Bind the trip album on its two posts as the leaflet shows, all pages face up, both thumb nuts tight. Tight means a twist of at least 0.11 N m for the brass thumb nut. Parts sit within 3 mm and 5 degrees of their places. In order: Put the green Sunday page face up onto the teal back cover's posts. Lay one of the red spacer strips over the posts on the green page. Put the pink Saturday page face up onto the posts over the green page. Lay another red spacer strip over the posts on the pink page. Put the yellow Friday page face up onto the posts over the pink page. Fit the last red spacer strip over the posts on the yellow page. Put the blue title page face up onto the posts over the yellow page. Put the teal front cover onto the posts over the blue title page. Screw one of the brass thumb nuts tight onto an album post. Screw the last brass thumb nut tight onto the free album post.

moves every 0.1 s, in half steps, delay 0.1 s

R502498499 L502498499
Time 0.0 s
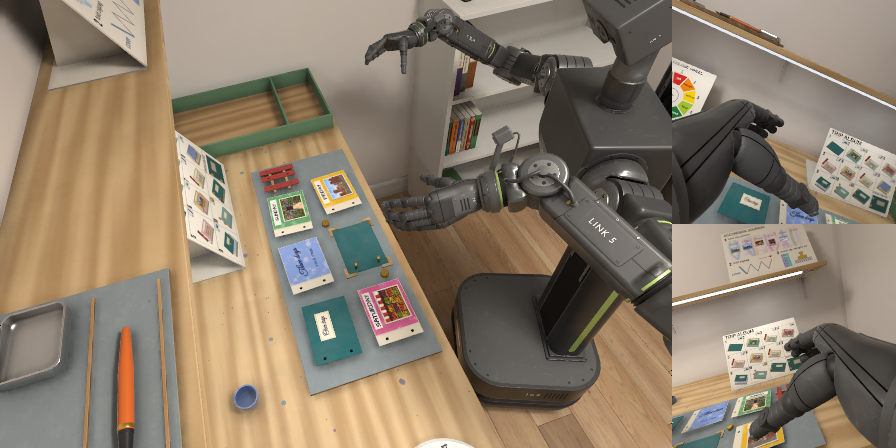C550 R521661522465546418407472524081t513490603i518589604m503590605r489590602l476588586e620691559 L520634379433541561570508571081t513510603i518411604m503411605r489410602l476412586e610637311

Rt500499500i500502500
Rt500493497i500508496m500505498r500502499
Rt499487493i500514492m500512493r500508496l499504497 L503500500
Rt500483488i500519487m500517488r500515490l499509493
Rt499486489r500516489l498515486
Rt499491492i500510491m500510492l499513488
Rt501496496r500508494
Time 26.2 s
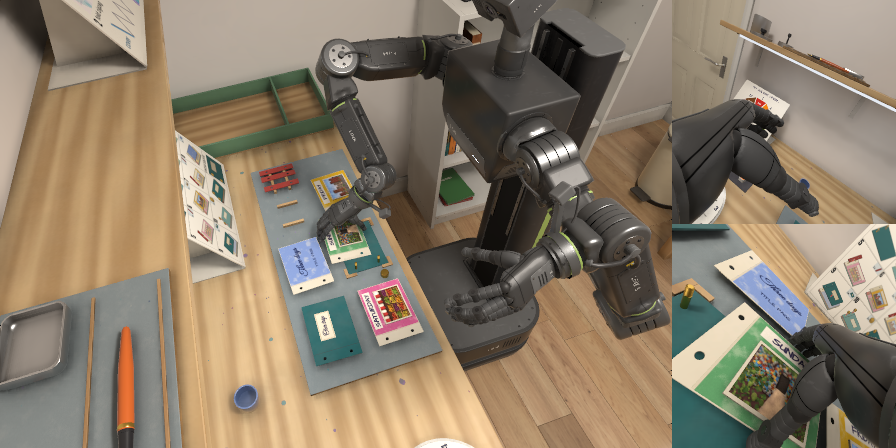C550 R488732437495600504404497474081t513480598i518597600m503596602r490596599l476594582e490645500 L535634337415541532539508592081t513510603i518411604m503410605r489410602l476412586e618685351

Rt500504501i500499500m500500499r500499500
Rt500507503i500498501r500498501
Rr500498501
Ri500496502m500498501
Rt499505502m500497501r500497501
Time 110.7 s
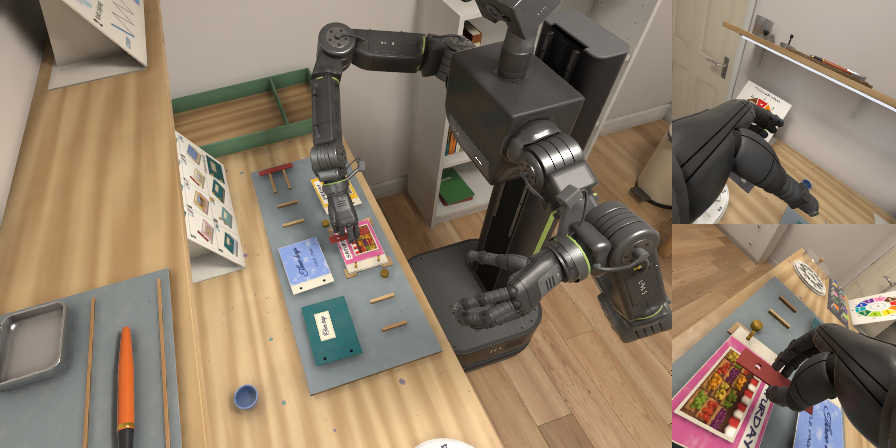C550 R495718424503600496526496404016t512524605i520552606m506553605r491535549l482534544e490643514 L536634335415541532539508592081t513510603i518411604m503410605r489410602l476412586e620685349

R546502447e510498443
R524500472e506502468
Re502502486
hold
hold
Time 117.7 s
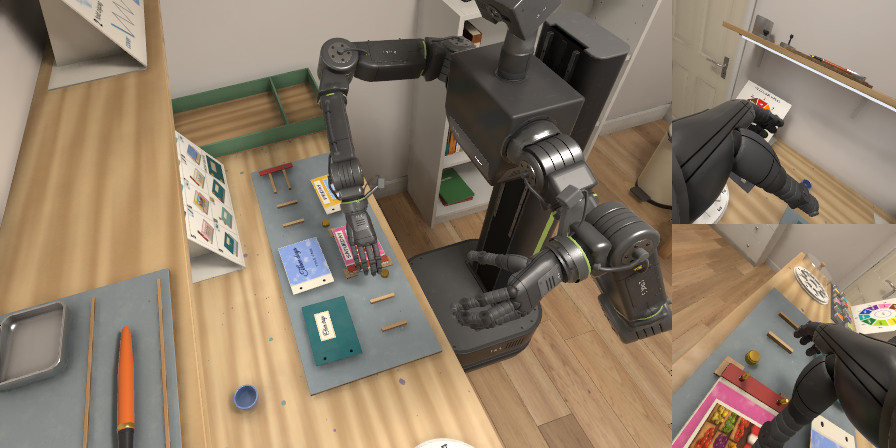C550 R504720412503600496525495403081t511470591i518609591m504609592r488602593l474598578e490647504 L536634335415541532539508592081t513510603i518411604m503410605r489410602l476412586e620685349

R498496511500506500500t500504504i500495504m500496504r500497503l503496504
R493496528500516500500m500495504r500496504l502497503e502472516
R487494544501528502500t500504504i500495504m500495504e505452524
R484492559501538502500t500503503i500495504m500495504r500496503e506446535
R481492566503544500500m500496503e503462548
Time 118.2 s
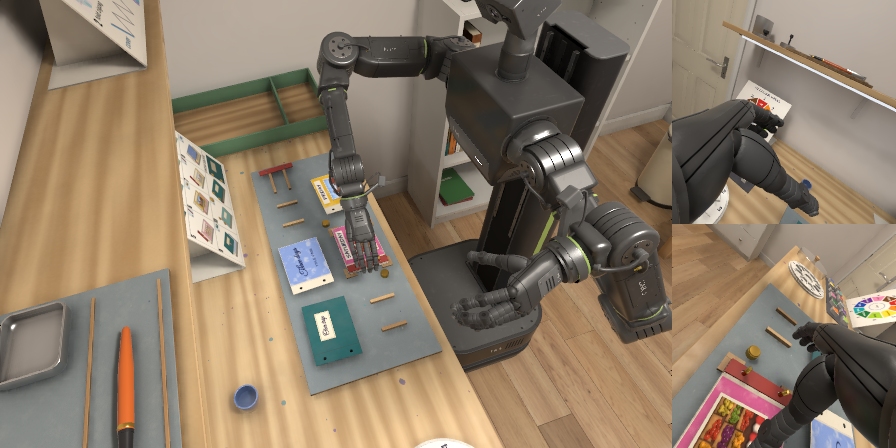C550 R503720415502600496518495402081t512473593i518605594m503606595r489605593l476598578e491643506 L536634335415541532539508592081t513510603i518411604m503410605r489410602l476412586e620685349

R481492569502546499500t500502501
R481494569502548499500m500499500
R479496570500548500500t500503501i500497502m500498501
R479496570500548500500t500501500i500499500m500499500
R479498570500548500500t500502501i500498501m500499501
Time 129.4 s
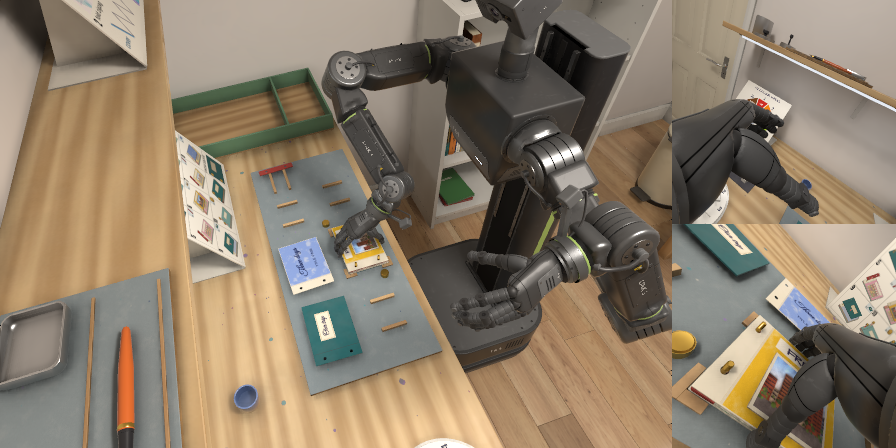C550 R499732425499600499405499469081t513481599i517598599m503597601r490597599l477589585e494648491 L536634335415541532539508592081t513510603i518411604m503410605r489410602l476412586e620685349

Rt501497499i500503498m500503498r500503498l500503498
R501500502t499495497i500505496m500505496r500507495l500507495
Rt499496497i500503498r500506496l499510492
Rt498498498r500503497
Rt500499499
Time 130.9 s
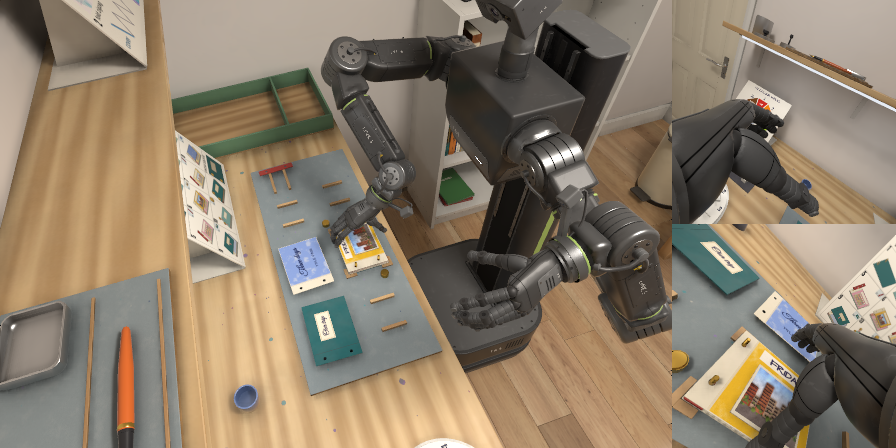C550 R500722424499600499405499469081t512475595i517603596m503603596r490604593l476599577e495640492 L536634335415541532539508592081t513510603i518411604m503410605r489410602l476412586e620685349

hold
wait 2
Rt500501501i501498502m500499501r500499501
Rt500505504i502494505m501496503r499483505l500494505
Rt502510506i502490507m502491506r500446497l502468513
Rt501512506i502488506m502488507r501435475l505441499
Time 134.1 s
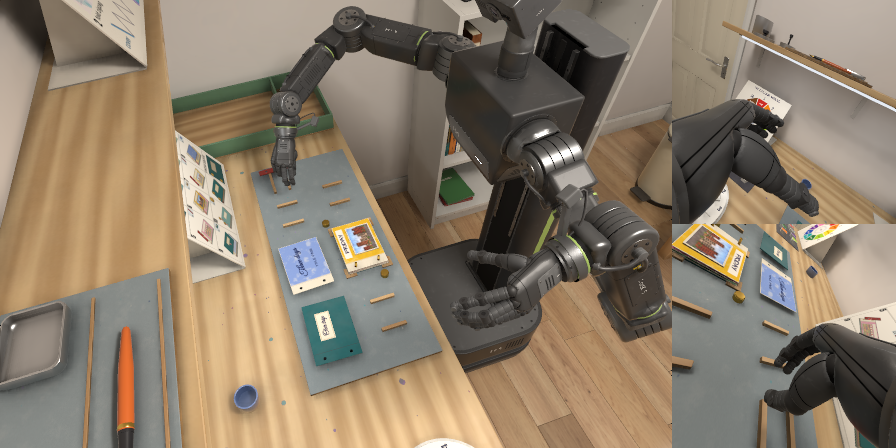C550 R451720483500600496490496401027t512519604i520559605m505559605r492534556l482533550e500654559 L536634335415541532539508592081t513510603i518411604m503410605r489410602l476412586e620685349

R436506579498452501500
R436508579498454501500
R445506570498460501500
R455506557500466500500
R473504537501478502500
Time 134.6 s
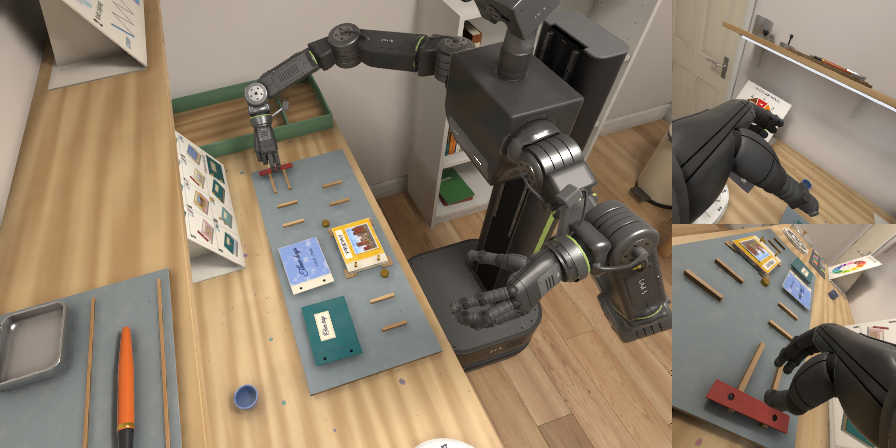C550 R439721497501600494520494402027t513520604i520559605m505559605r492534556l482533550e496662552 L536634335415541532539508592081t513510603i518411604m503410605r489410602l476412586e620685349

hold
hold
R501498502
hold
hold
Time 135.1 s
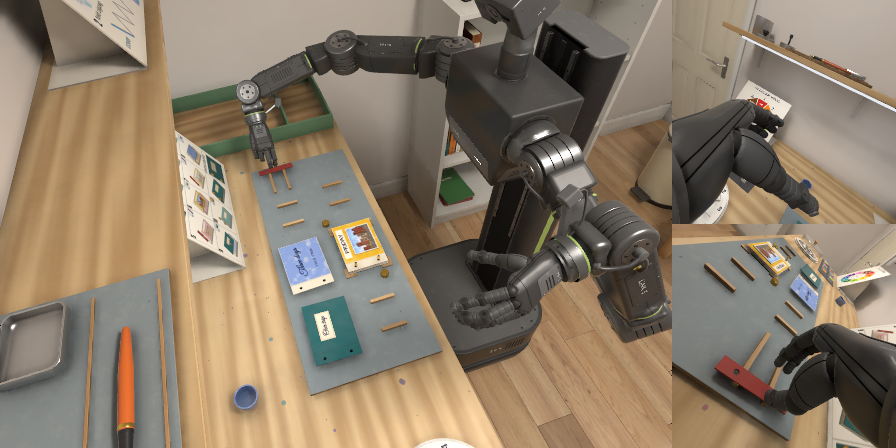C550 R435722502501600495529495405027t512519604i520559605m505559605r492534556l482533550e494664546 L536634335415541532539508592081t513510603i518411604m503410605r489410602l476412586e620685349

hold
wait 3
R512518506500496500500
R521534512500492500500
R521536512
R511526509
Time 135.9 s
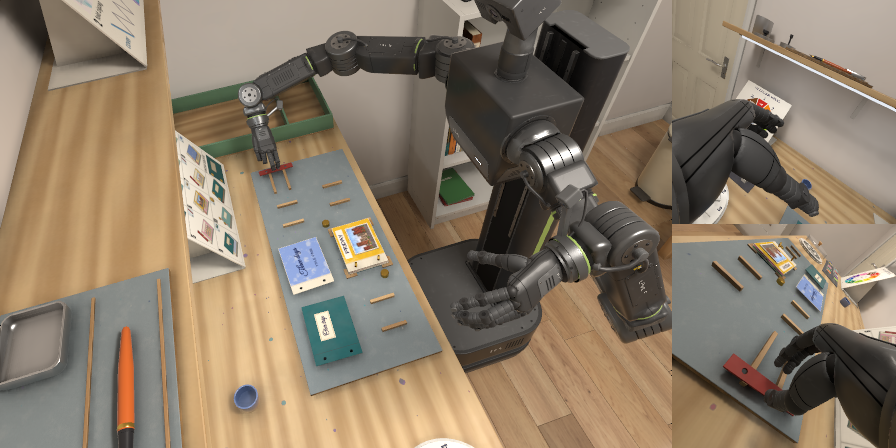C550 R437725503501600495532495405027t513519604i520559605m505559605r492534556l482533550e494665547 L536634335415541532539508592081t513510603i518411604m503410605r489410602l476412586e620685349

R505518504
R503516500
R502514499
R501512502
R501508502
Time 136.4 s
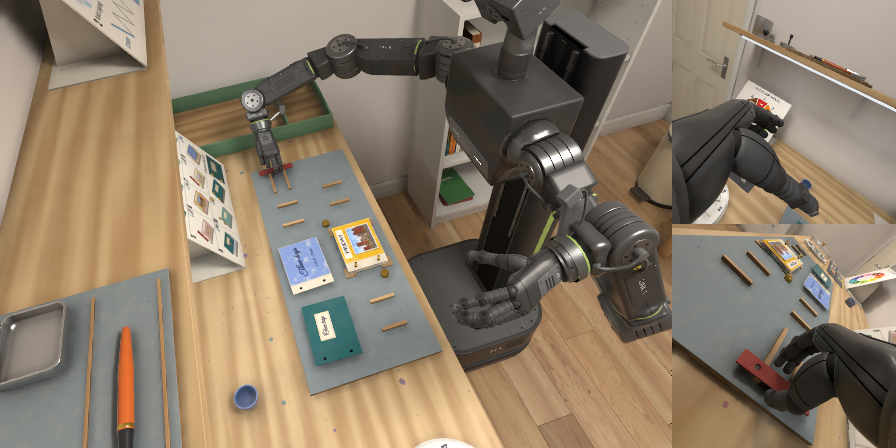C550 R438730503502600495533495406027t512519604i520559605m505559605r492534556l482533550e494667547 L536634335415541532539508592081t513510603i518411604m503410605r489410602l476412586e620685349

hold
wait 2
Rt500503500i500497500m500497500
Rt500505500i500495500m500495500
Ri500495500
Rt500504500i500495500m500495500
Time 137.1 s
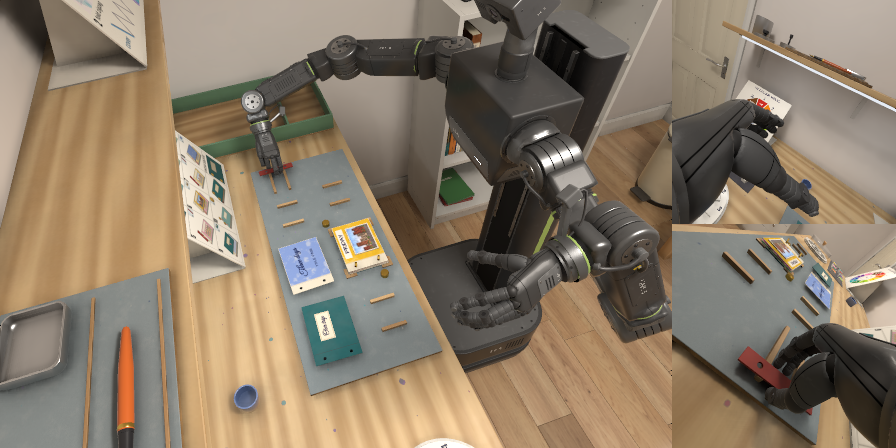C550 R437731503501600495533495406020t513523604i520556605m505556605r492534556l482533550e494668547 L536634335415541532539508592081t513510603i518411604m503410605r489410602l476412586e620685349

Rt500504500i500495500m500495500
Rt500499500i500499500m500497500
Rt500504499i500498499m500499499r500500499l501500499
Rt501509497i499497498m500498498r500500497l501500498
Ri499497499
R503492500t501509498i499496499m500497499l500500498
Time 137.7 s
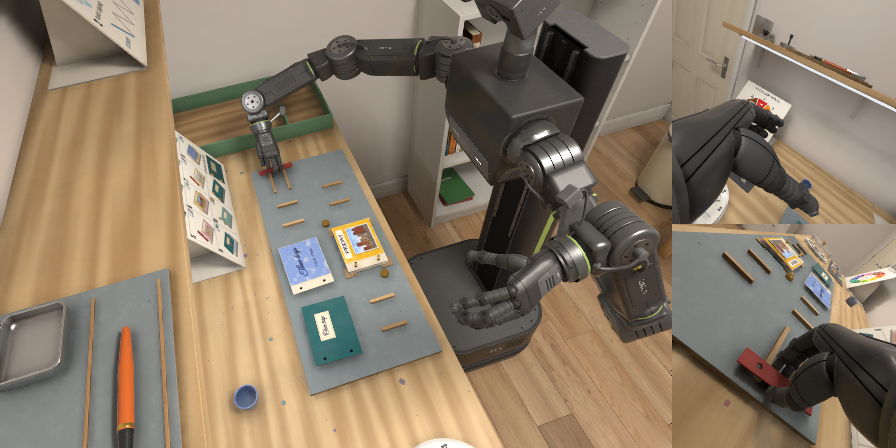C550 R437731504501600495533495406017t513524604i520553605m505553605r492534555l482533549e494668547 L536634335415541532539508592081t513510603i518411604m503410605r489410602l476412586e620685349

R503484500t501507499m500496499r500500498l500500498e496486498
R501476502i500495499r500500498
R501474502r500500498l500500498
R501468502
R503464500t500508498r500501498l500501498
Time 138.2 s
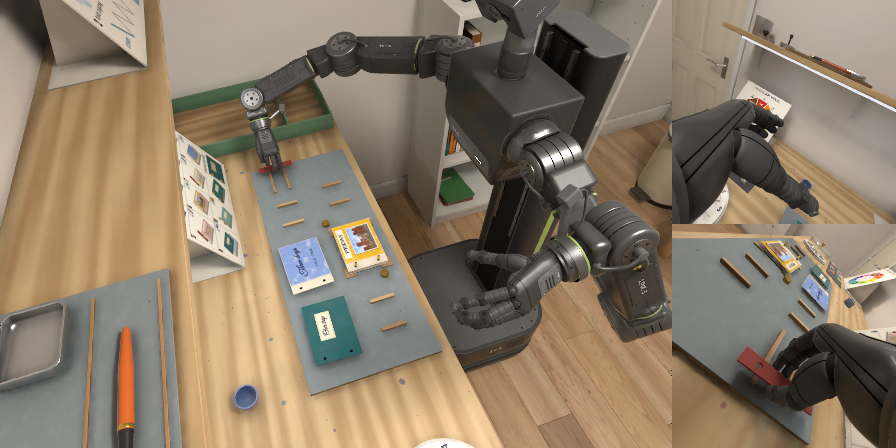C550 R437727504501600495533495406016t513524605i520553605m505553605r492534551l482533546e494666548 L536634335415541532539508592081t513510603i518411604m503410605r489410602l476412586e620685349

R503470500
hold
hold
Rt501508498r500501499l500500499
hold
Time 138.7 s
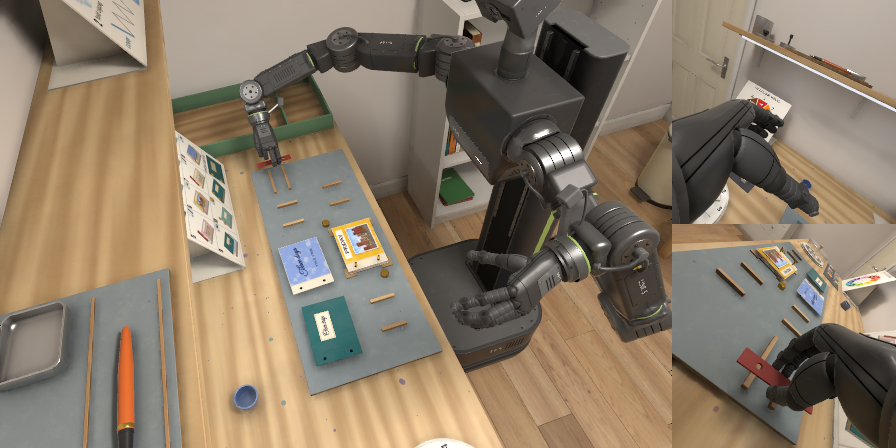C550 R438723503501600495533495406016t512524605i520553605m505553605r492534549l482534545e495663549 L536634335415541532539508592081t513510603i518411604m503410605r489410602l476412586e620685349

hold
R521496477
R539492452
R557488426t501507498m500497499
R568486411500502500500i499497499e507478517
R574484401l500500501e504474509
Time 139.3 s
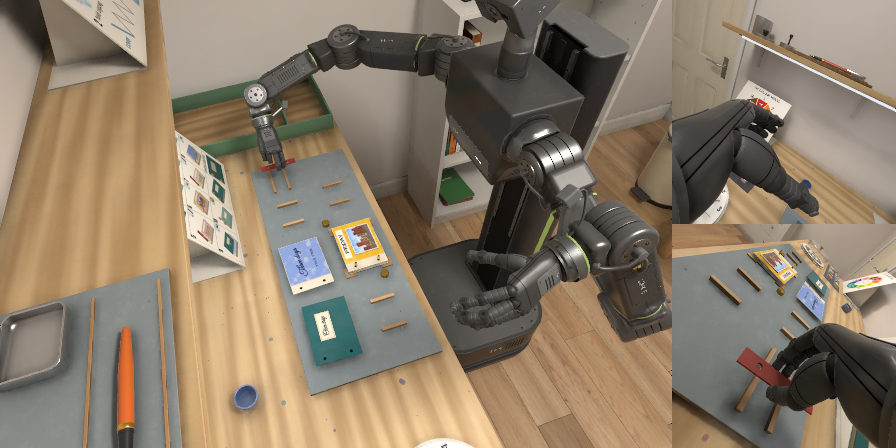C550 R443722497501600496533495406016t512524605i520553605m505553605r492535548l482534544e496662552 L536634335415541532539508592081t513510603i518411604m503410605r489410602l476412586e620685349

R579484398
R579486398499502498500
R579486398499504498500
R578490396e487484472
R578490396e485478462
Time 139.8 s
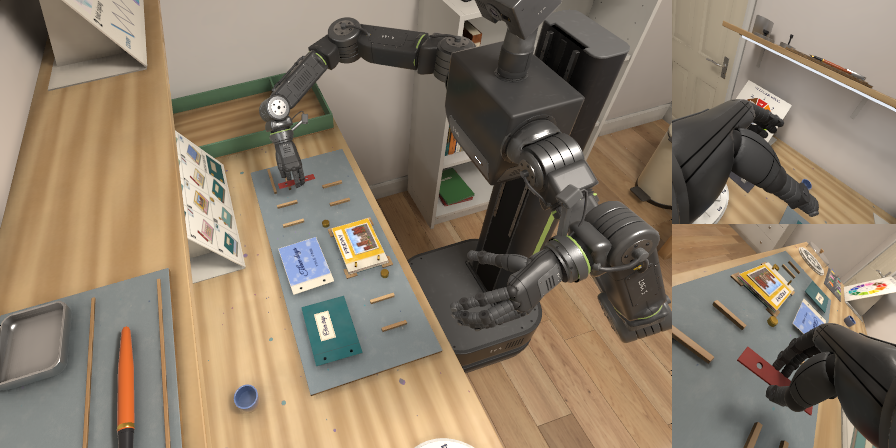C550 R459719475501600496531496405016t513524604i520553605m506553605r492535549l481534545e496658551 L536634335415541532539508592081t513510603i518411604m503410605r489410602l476412586e620685349

R576492397498502501500
R577494399500502500500
R577494399
R577496399499502498500e480476425
R577498399498504501500e483470419
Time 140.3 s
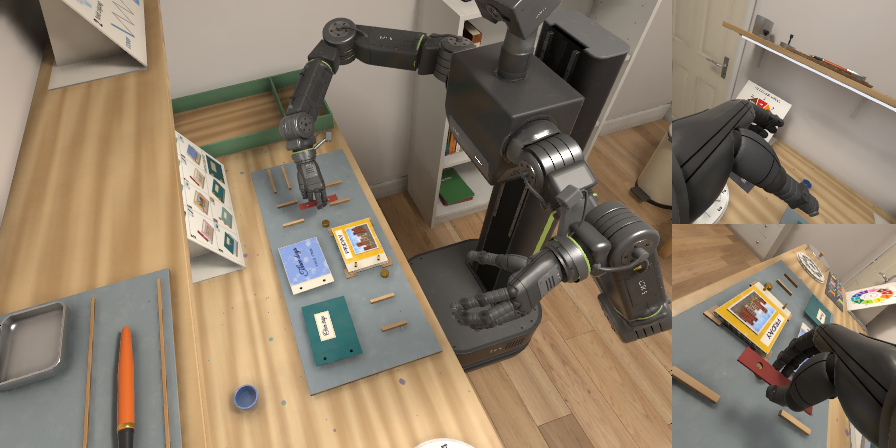C550 R475718453502600497529497404016t513524604i520553605m506553605r492535549l481534545e492653541 L536634335415541532539508592081t513510603i518411604m503410605r489410602l476412586e620685349

R577500399e486470409
R577500399e491468403
R577502399497502500500e497468394
R577502399499502498500e503468389
R575502403500502500500e510472389
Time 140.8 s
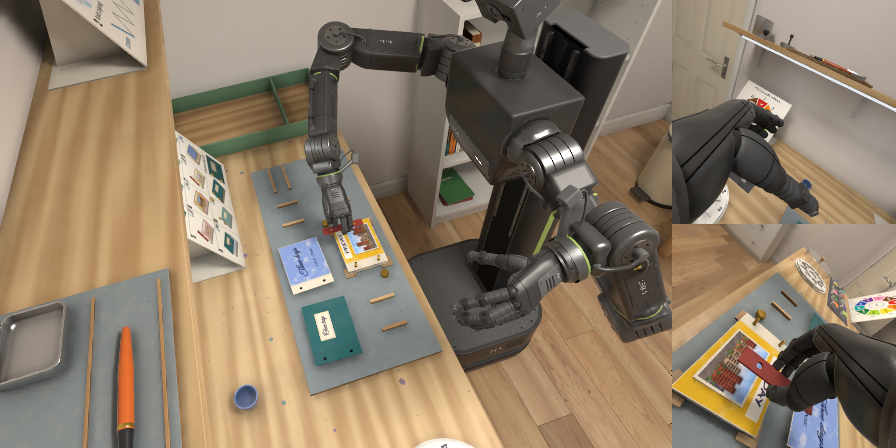C550 R491718430501600497527497404016t513524604i520553605m506553605r492535549l481534545e489646522 L536634335415541532539508592081t513510603i518411604m503410605r489410602l476412586e620685349

R565502416500502500500e512484405
R552504432498502501500e511498427
R532502459e507506458
R517500483e503506480
Re501502494
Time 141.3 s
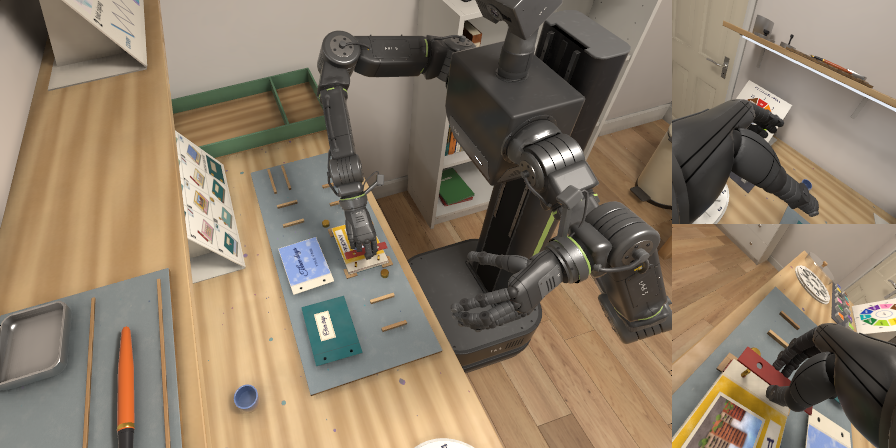C550 R504719413502600497526497404016t513524604i520553605m506553605r492535549l481534545e491643503 L536634335415541532539508592081t513510603i518411604m503410605r489410602l476412586e620685349

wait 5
R500498503
hold
hold
hold
R500510503
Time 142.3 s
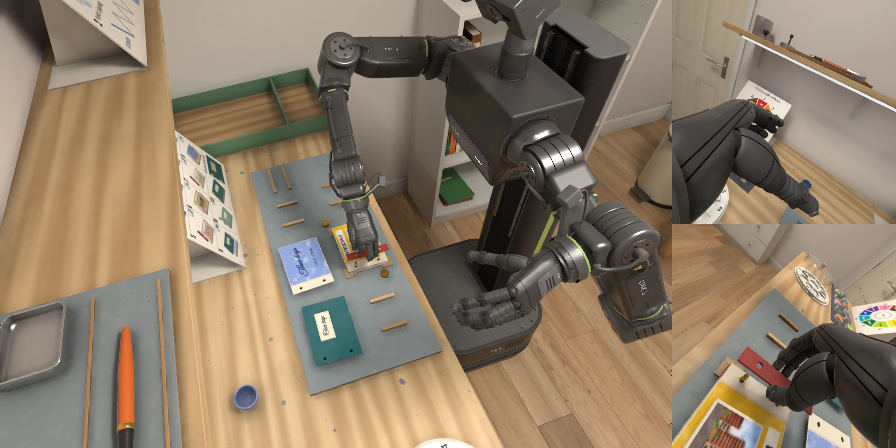C550 R505719412501600496526496404016t513524604i520553605m506553605r492535549l481534545e491643503 L536634335415541532539508592081t513510603i518411604m503410605r489410602l476412586e620685349

R500522503500498500500
R500532503500496503500
R500532503
R500524503
R501516502
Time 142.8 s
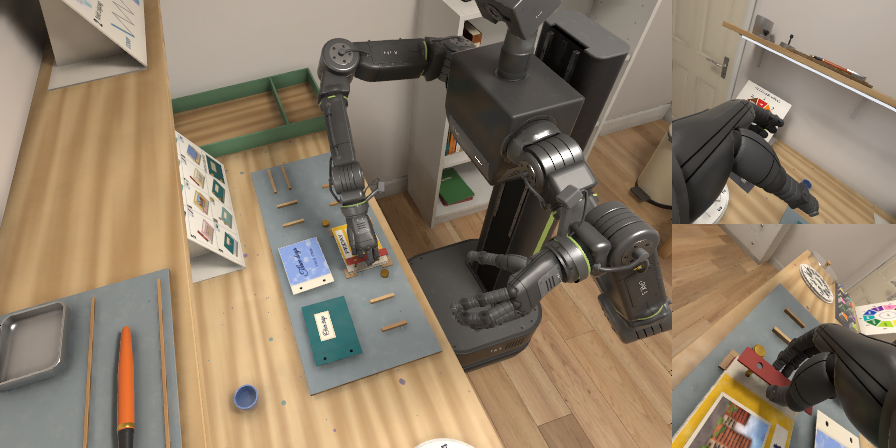C550 R504724412501600496528496404016t513524604i520553605m506553605r492535549l481534545e491646502 L536634335415541532539508592081t513510603i518411604m503410605r489410602l476412586e620685349

R502508503
R502504503
R501502502
hold
hold
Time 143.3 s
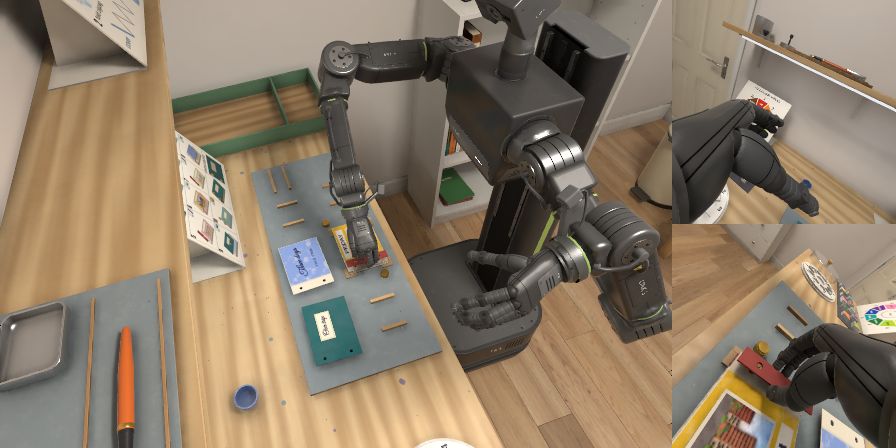C550 R504726412500600496528496404016t513524604i520553605m506553605r492535549l481534545e491648501 L536634335415541532539508592081t513510603i518411604m503410605r489410602l476412586e620685349

R501500502
R502500503
Re498510504
R502500503
Re496520508
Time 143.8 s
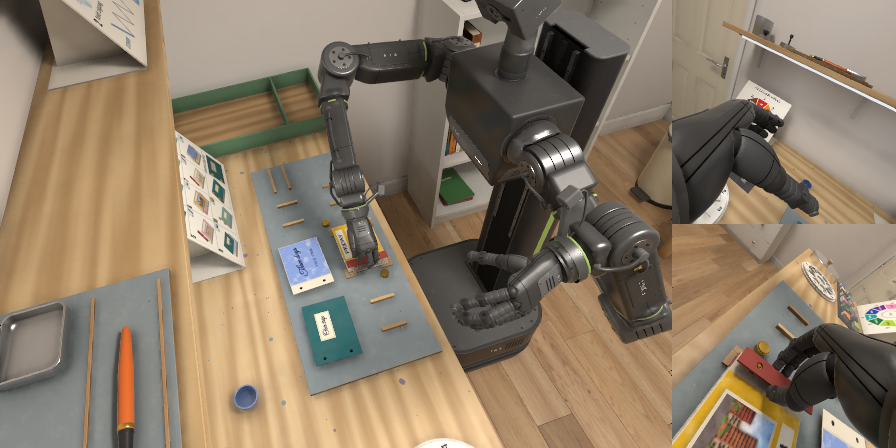C550 R504726412500600496528496404016t513524604i520553605m506553605r492535549l481534545e491648501 L536634335415541532539508592081t513510603i518411604m503410605r489410602l476412586e620685349

R500500503
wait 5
R501500502
hold
R501502502
hold
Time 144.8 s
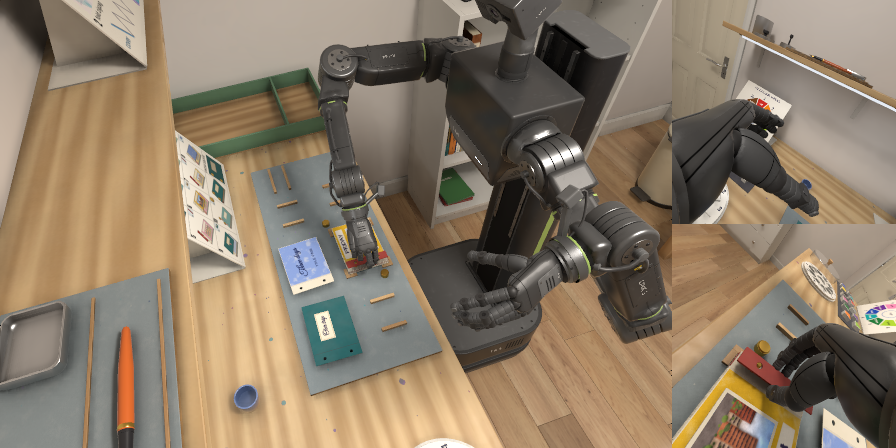C550 R504726412500600496528496404016t513524604i520553605m506553605r492535549l481534545e490651502 L536634335415541532539508592081t513510603i518411604m503410605r489410602l476412586e620685349

hold
R502500503
hold
hold
hold
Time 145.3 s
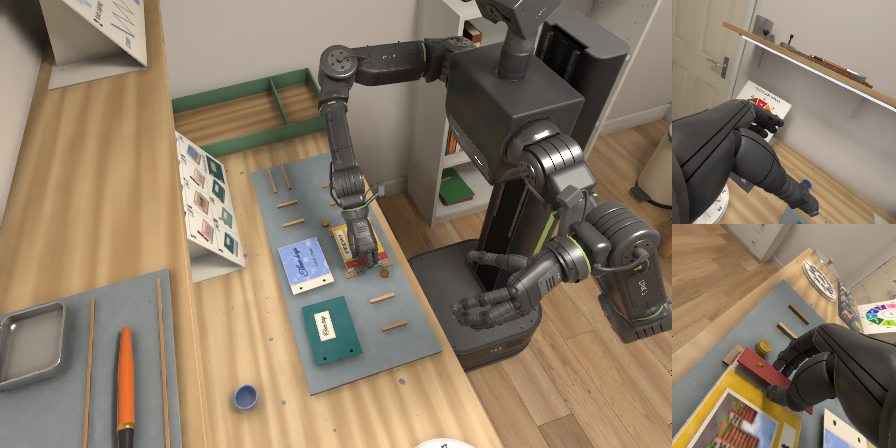C550 R504727412500600496528497404016t513524604i520553605m506553605r492535549l481534545e490651502 L536634335415541532539508592081t513510603i518411604m503410605r489410602l476412586e620685349

R501504502
R501508502
R501508502
hold
hold
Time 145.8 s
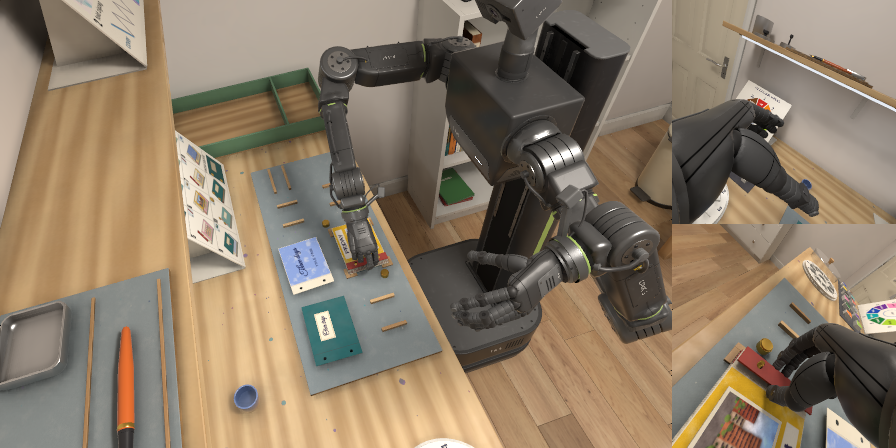C550 R504728412500600496528496404016t513524604i520553605m506553605r492535549l481534545e490652502 L536634335415541532539508592081t513510603i518411604m503410605r489410602l476412586e620685349

Rt501505499i500498499m499498499r500500501
Rt500502500i500499500m500499500r500500501
Rt500499500i500501500m500501500r500500499
Rt500498500i500501500r500500499
Rt500498500i500502500m500502500
Rt500497500i500503500m500503500
Rt500494500i500506500m500506500r500500501l500500501
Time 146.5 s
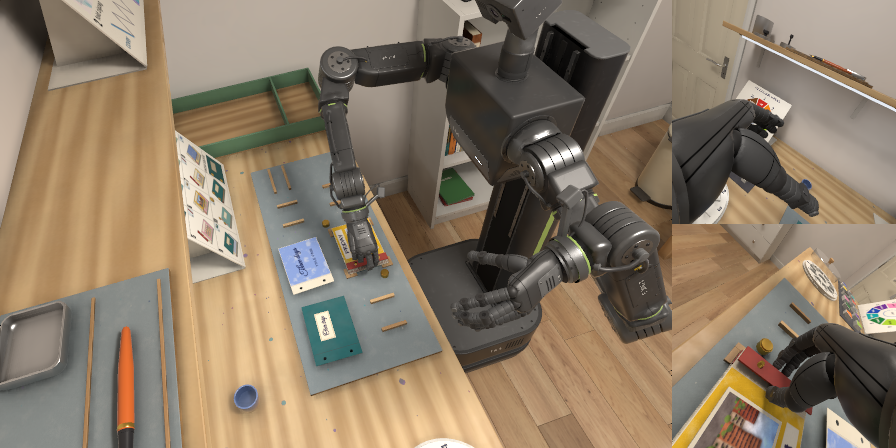C550 R504728412500600496528497404019t513523604i520555605m505555605r492535548l481534545e490652502 L536634335415541532539508592081t513510603i518411604m503410605r489410602l476412586e620685349

Rt500493500l501499502
Rt500492500r500497503l501499503
Rr500497503
Rt500495501r500498503l500499502
R501488502
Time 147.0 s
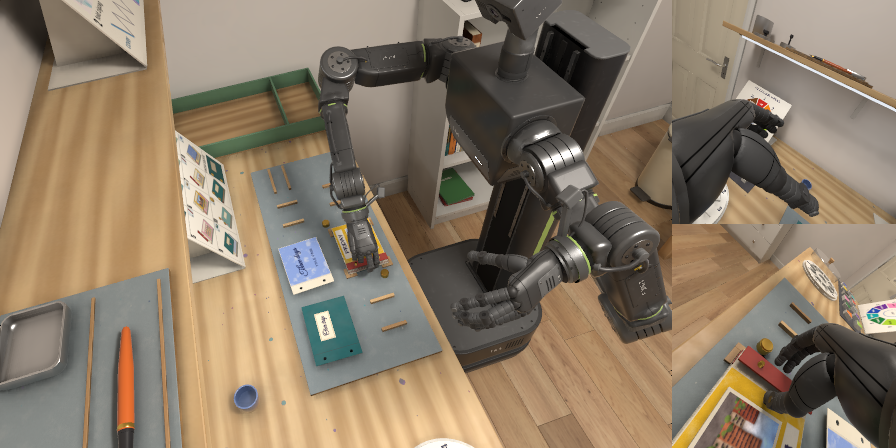C550 R504728412500600497528497404031t513517604i520561605m505561605r492533551l482533547e490652502 L536634335415541532539508592081t513510603i518411604m503410605r489410602l476412586e620685349

R502476503r500500502l500500501
R501460502t500501500l500500501
R501452502t500504500
R501462502r500501501l500500501
hold
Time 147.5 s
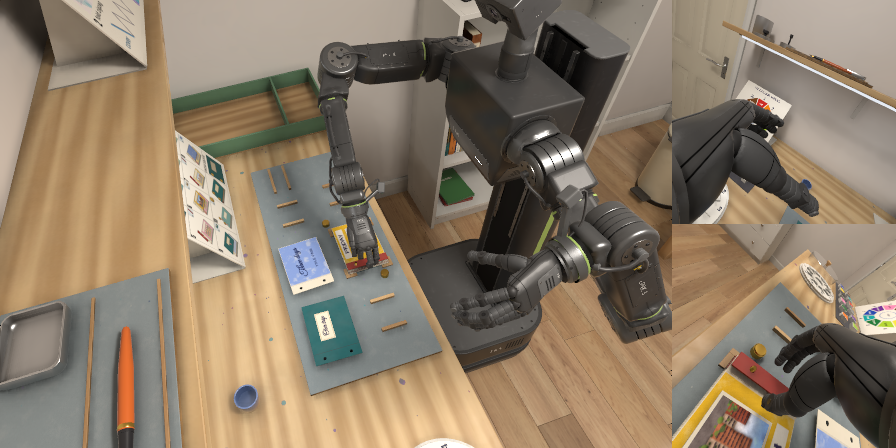C550 R504724412500600496528497404034t513514605i520561605m505561605r492532554l482533549e490649503 L536634335415541532539508592081t513510603i518411604m503410605r489410602l476412586e620685349

hold
Rr500501501
hold
hold
R502498503t504502500i500503500
Rt524514498i501519499m500510502r500499506l501500501
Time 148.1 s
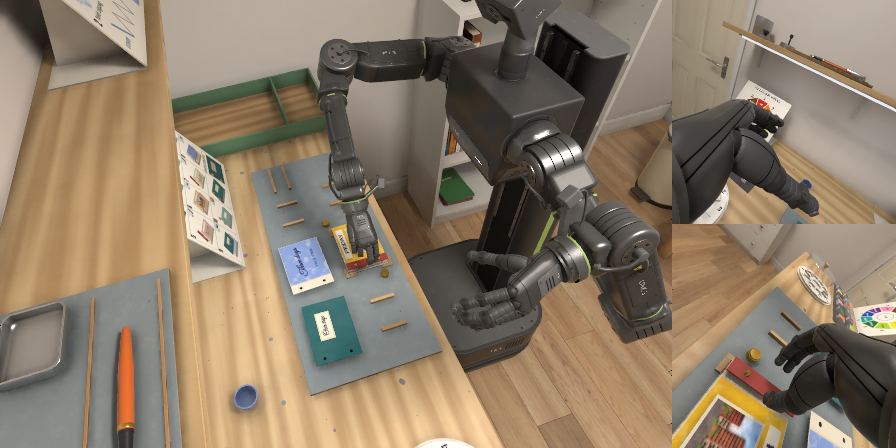C550 R504720412500600496528496404031t513518605i520561605m505561605r492534555l482533550e490648504 L536634335415541532539508592081t513510603i518411604m503410605r489410602l476412586e620685349

Rt540531487i502538493m500527502r498507528l500500512
Rt540546473i502547484m499554490r495541545l493520535
Rt518552463i501537481m498555481r492579527l484554531
Rt496543468i500521485m498538479r493580498l483568508
Rt489526480m499516487r499551480l489551489
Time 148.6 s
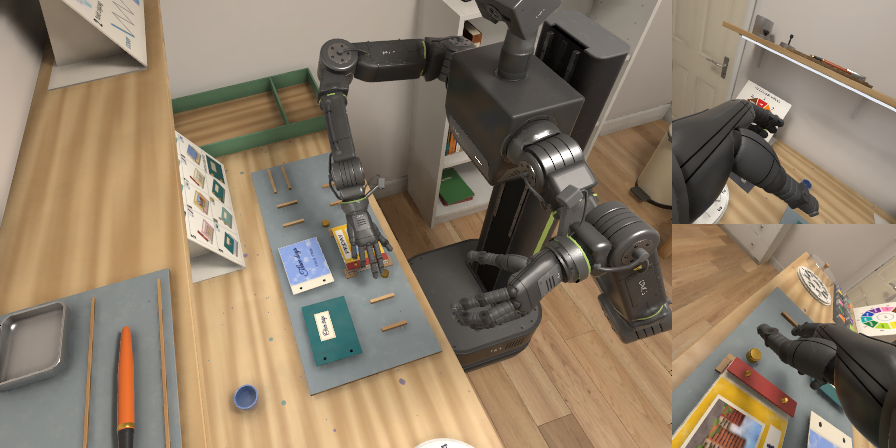C550 R504720412500600496528496404034t560569575i522612590m504619595r485589602l472565588e490648504 L536634335415541532539508592081t513510603i518411604m503410605r489410602l476412586e620685349

Rt495508494i499500500m500504496l497521488
Rt497495505i495481514m499482512r502498502l500504497
Rt494482511i492454522m499441517r502459518l502486509
Rt484471510i494435517m501416490r505423502l509450509
Rt474463501i498442505m502432465r506424469l514435484
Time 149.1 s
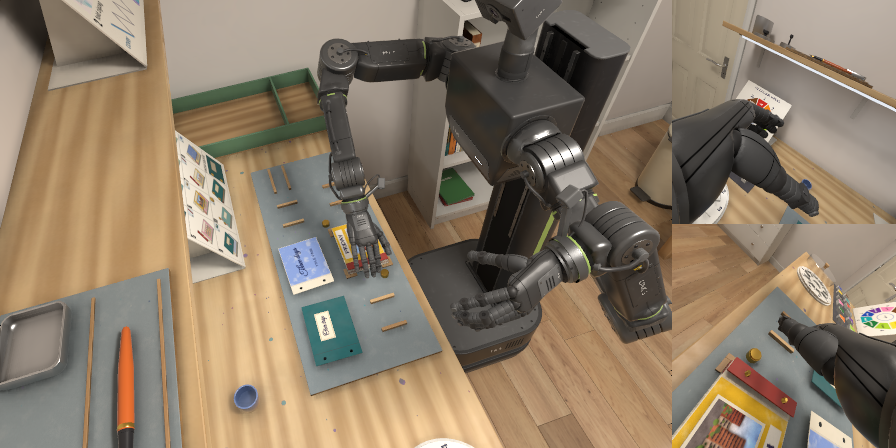C550 R504720412500600496528496404000t547575572i515588604m502588605r486596598l467592581e490648504 L536634335415541532539508592081t513510603i518411604m503410605r489410602l476412586e620685349

Rt476468495i500465498m503467462r504455459l512450466
Rt483479496m501492480r502487472l508480470
Rt491490498
Rt496498498i500499500m500500496r500499495l501500495
R501498502500504500500t498498498i500498499r500500496e502490493
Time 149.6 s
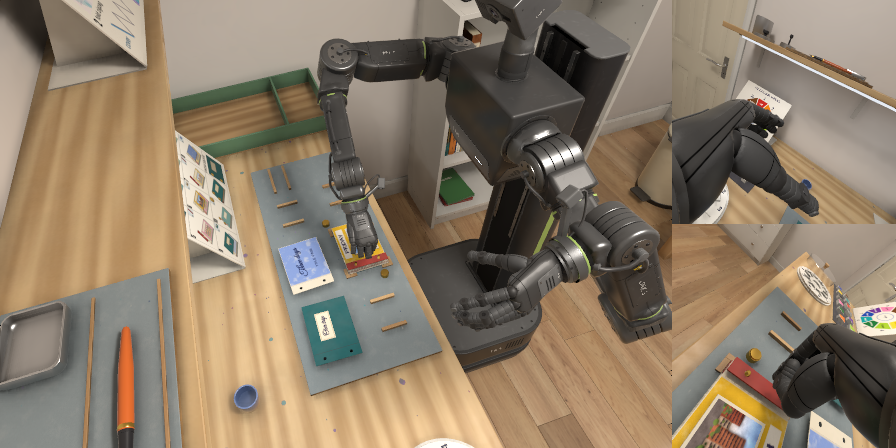C550 R504720412500600496528496404000t519538570i514542605m505536566r492533560l481532553e490648504 L536634335415541532539508592081t513510603i518411604m503410605r489410602l476412586e620685349

R500500503500512500500t499499499e506476491
R501500502502524499500t499499499e508468487
R502500503503532500500e509466486
R504498502503538500500r500500499e508476487
R502500503503538500500i500501501e502494496
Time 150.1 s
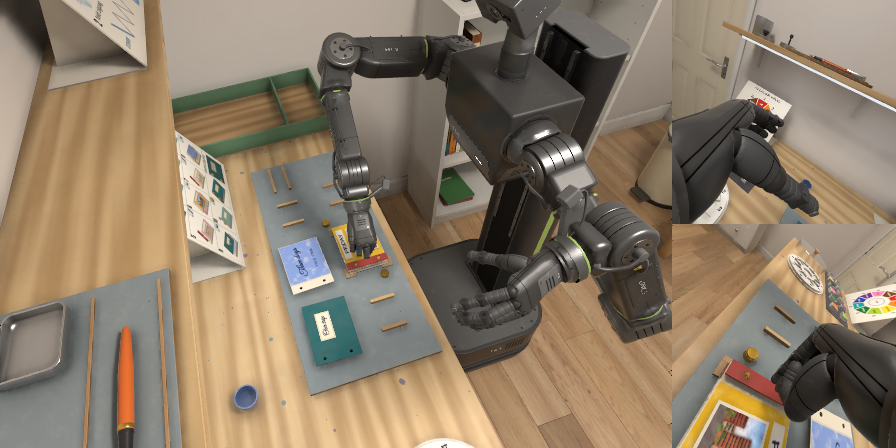C550 R504720412500600497517497401000t518537568i515538604m505537563r492533556l481532550e491643502 L536634335415541532539508592081t513510603i518411604m503410605r489410602l476412586e620685349

R504500502502540499500e497514502
R501500502502540499500
R501500502502538499500i500501500
R501498502503532500500
R501506502500522500500
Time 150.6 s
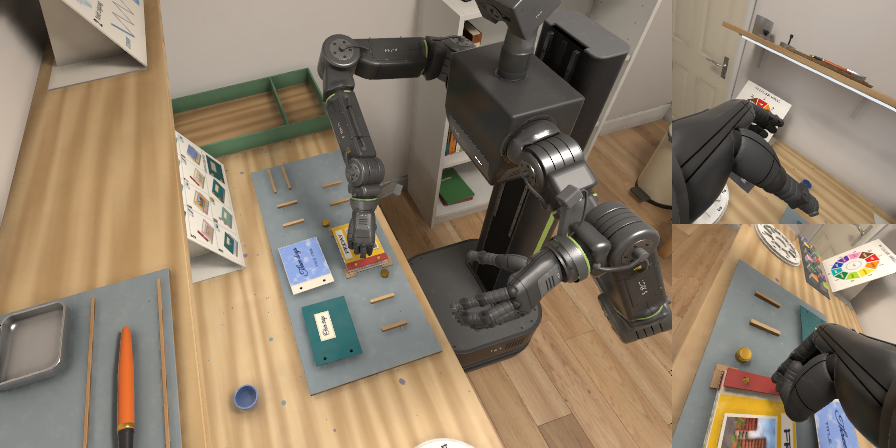C550 R504721413500600500488500401000t518537568i515539604m505537563r492533555l481532550e491644502 L536634335415541532539508592081t513510603i518411604m503410605r489410602l476412586e620685349

R501516502i500499500
R501524502
R502526503i500499500
R502524503i500501500
R501518502
